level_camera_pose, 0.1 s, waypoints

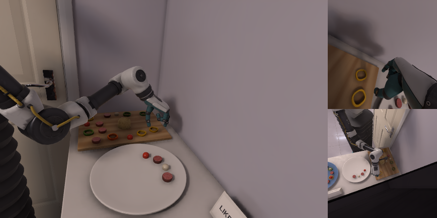R 11 354 669, 0 100 0, 98 0 20, 35, tips 15 12 124, 15 81 125, 7 43 74, -10 40 66, -21 39 59. Base. Camera 432, 4 39 92, 99 -11 0
R503588417500600500598500520035t500500500i500500500m500500500r500500500l500500500 B500500500

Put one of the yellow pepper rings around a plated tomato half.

R500590428500600500599500517034l501500500
